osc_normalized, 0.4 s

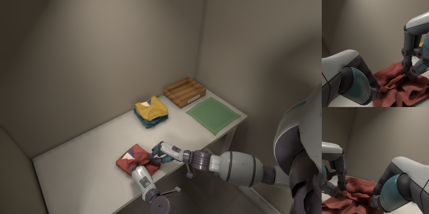R 561 -205 827, 65 39 -65, 73 -11 67, 0, tips 22 47 154, 25 65 155, 9 55 79. L 573 -100 823, 63 -24 -74, -73 13 -67, 0, tips 21 -48 154, 26 -68 156, 9 -56 79. Base. Camera 192 223 1701, 43 -60 -68, -82 -57 -2

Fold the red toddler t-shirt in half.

[0.015, 0.001, 0.016, 0.000, 0.000, 0.000, 0.92, -0.017, -0.235, 0.062, -0.041, 0.251, 0.072, 0.000, 0.003, 0.069, 0.015, -0.005, 0.014, 0.000, 0.000, 0.000, 0.93, -0.016, 0.243, 0.065, -0.043, -0.261, 0.083, 0.000, 0.003, 0.071, 0.000, 0.000, 0.000]
